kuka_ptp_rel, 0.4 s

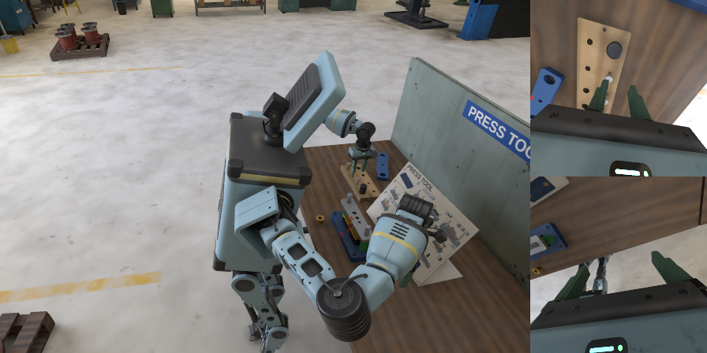R joints 131 73 -101 121 107 -100 50, 345 -350 315, 0 1 -100, 0 -100 -1, 110. L joints 95 59 -91 96 86 -84 -46, 472 362 134, 0 0 -100, -99 -11 0, 35. Torso joints 506. Base. Camera -54 -941 1087, 5 80 -60, 100 -6 0

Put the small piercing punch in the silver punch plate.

R: PTP_REL {A1 0.12, A2 0.03, A3 0.09, A4 0.07, A5 0.06, A6 -0.08, A7 0.06}
L: PTP_REL {A1 -2.40, A2 -1.50, A3 -2.02, A4 -5.83, A5 -0.78, A6 4.42, A7 -3.98}
